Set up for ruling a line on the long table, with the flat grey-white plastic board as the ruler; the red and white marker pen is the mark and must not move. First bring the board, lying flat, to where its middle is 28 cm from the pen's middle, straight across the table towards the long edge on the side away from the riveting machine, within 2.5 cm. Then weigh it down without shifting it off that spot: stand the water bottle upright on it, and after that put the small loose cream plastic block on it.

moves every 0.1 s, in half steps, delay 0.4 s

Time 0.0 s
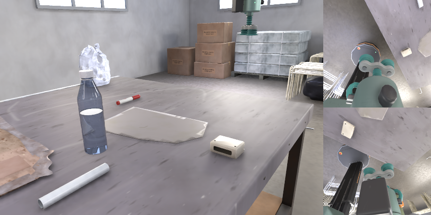C518 R562508427500600501492499600040e584403374 L533492322500600499492500600039e587414273

hold
R490508502500504500500
R474522503500510500500
R452542507500516500500
R433560513500518500500
R421570515500520500500
R418572516500522500500 L500500500
R419572514500522502500
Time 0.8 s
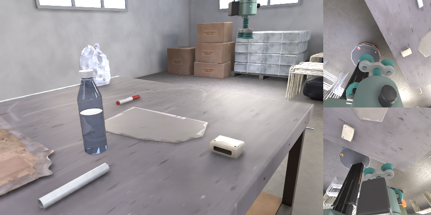C518 R558511427500600501497499600040e582404375 L533492321500600500492500600039e587414273

R419572514500522502500
R419570514500524502500
R417572514500524502500
R417572514500522502500
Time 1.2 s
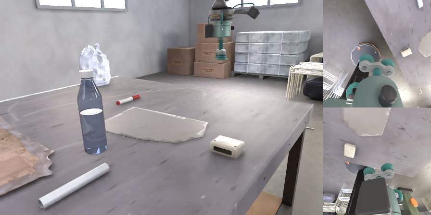C518 R542526430501600500512500599040e572416383 L533492322500600499492501600039e587414273

R418572516500522502500
R419572514500522502500
R419572514502520502500
R427562514502518502500
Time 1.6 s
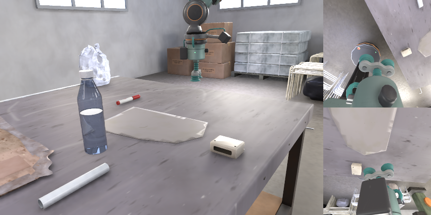C518 R524541433501600500528500596040e564432393 L533492322500600500492500600039e587414273

R443548511500518502500
R467530506500514502500
R486512503
hold
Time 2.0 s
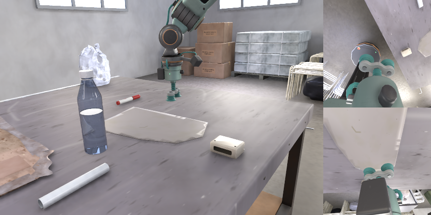C518 R507557436501600500543500590040e559453401 L533492322500600499492500600039e587414273

hold
R500504500500500502460
R498526500
R498550498
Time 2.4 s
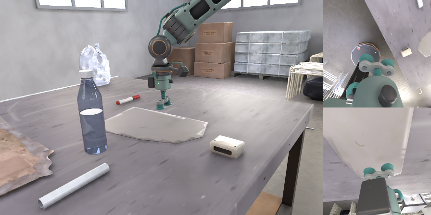C518 R501562437501600500550500587040e559466405 L533492322500600499492501600039e587414273

R498566500
R498570500
R500556500
R500536500
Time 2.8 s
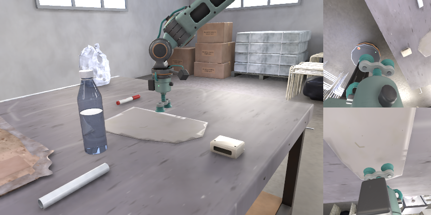C518 R500566437500600500550500587000e559468405 L533492321500600499492500600039e587414273

R500516498
hold
R500496500
R500484502
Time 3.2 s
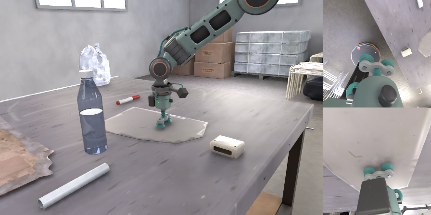C518 R500579437500600500550500587000e560482407 L533492322500600499492501600039e587414273

R498472502
R500470500
R502480498
R500492500
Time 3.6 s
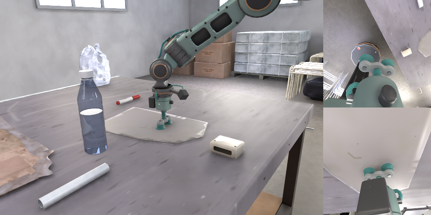C518 R500579437500600500550500587000e561484407 L533492321500600499492501600039e587414273

hold
hold
R511498512
R526498528
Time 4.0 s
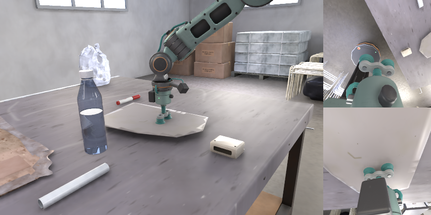C518 R500574437500600500550500587000e560478406 L533492321500600500492500600039e587414273

R544498549
R557496562
R565496571
R565496573
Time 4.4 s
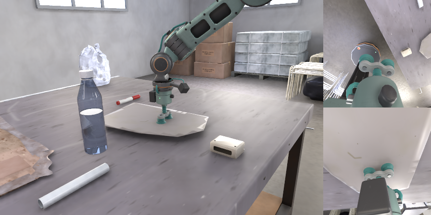C518 R502574439500600500550500587000e560478407 L533492321500600499492500600039e587414273

R565500571
R560502568
R547512552
R534520536
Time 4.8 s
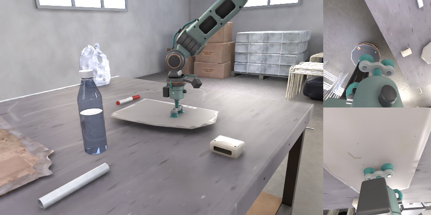C518 R514574452500600500549500587000e563473413 L533492322500600499492501600039e587414273

R516524517
R505522507
R500512500
R502504498500500500530
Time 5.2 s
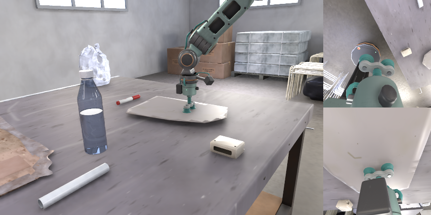C518 R525576465500600500550500587000e568473421 L533492321500600499492500600039e587414273

R500504500
hold
hold
hold
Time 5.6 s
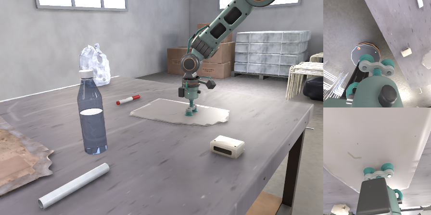C518 R527579466500600500550500587000e569476423 L533492321500600500492500600039e587414273

hold
hold
hold
hold
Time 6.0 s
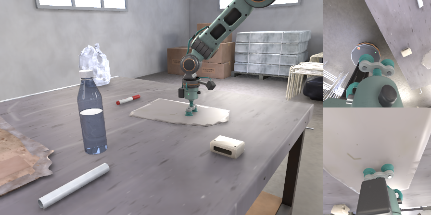C518 R527580467500600500550500587040e569477423 L533492322500600499492501600039e587414273

R500486500
R497468496
R486444482498508502500
R472426469499518504500
R456420453497524507500e486426470
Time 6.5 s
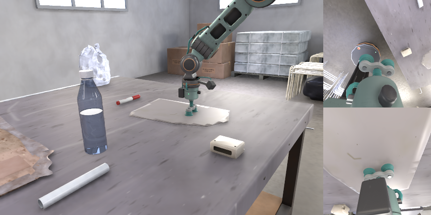C518 R527580467500600500550500587040e569477423 L533492322500600499492501600039e587414273

R446422441497526507500e485432462
R440428434497526507500
R438432431497528507500
R435434429495530507500
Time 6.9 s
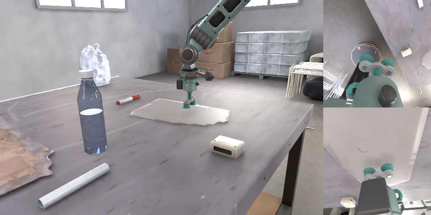C518 R524569463498600500555501584040e568466421 L533492322500600499492501600039e587414273

R433436429495530507500
R435438429498530509500
R435438427498532509500
R433438427496532509500
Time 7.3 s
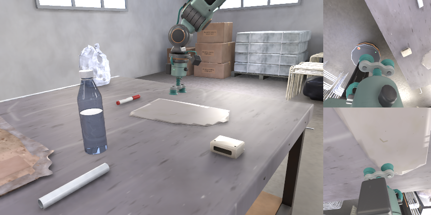C518 R511553450492600499570507571040e565452413 L533492322500600499492501600039e587414273

R433440427496530509500
R433440427498530509500
R433440429498530509500
R433440427498530509500
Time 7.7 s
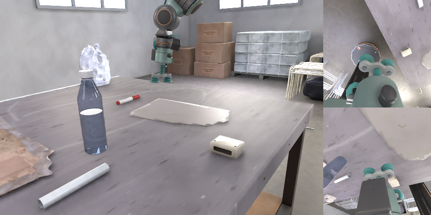C518 R497540434485599498584513553040e564443405 L533492322500600499492501600039e587414273

R435440427498530509500
R435440429497528507500
R438440433497526507500
R448450443497524507500
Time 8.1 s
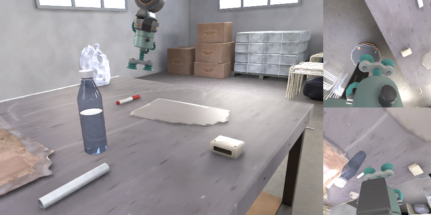C518 R483527419479598500593520532040e562439397 L533492322500600499492501600039e587414273

R461462459497520507500
R479480478499512504500
hold
hold
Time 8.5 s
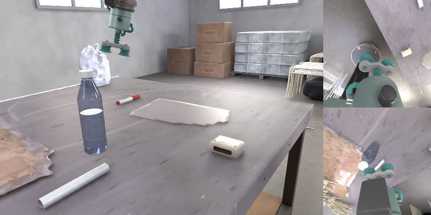C518 R469514404474597503596526511040e559441388 L533492321500600499492501600039e587414273

hold
R484522503500500500460
R470544504
R472568503
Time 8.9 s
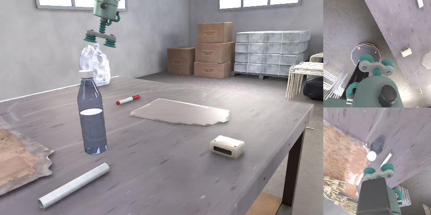C518 R464508398472596504596528501040e558443384 L533492321500600499492501600039e587414273

R480576504
R493562503500500502500
R502540500
R513516495499500496500
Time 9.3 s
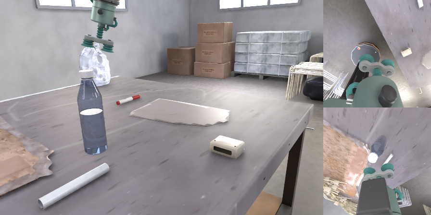C518 R461513398472596504596528501040e555451384 L533492321500600500492500600039e587414273

R526504495498500488500
R530500496497500484500
R530500496499500484500
R532500496499500484500
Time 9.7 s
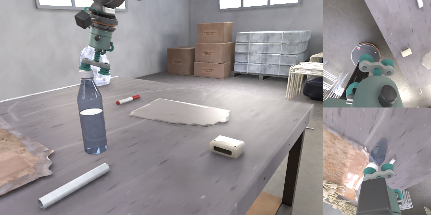C518 R458526399471596504596529501000e553464384 L533492322500600499492501600039e587414273

R531498494497500484500
R531498494497500482500
R527498495497500484500
R518498499498500490500
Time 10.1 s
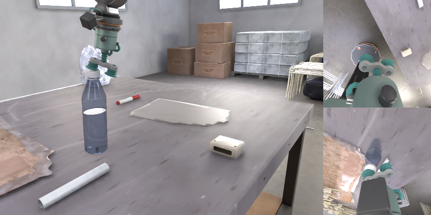C518 R464526398481598503598519501000e554460384 L533492322500600499492501600039e587414273

R510494500
R506482499
R502468500501498496500
R502460500
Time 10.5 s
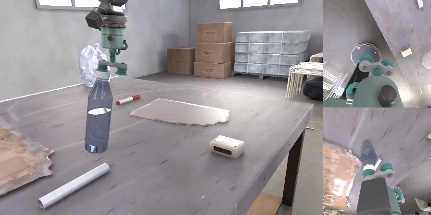C518 R470526397491600501600509500000e554456384 L533492321500600499492501600039e587414273

R504460499501500494500
R504472499500500492500
hold
hold
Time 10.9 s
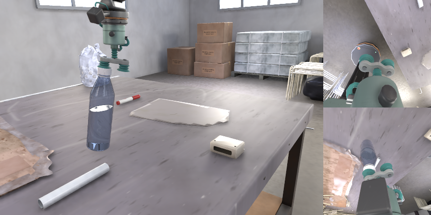C518 R471523397492600501600508500000e555453384 L533492322500600499492501600039e587414273

hold
hold
hold
R506494497
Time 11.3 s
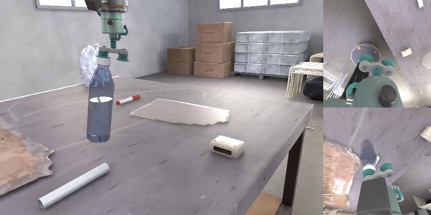C518 R471518397493600501600507500000e555452383 L533492321500600499492501600039e587414273

R507494497501500494500
hold
hold
hold
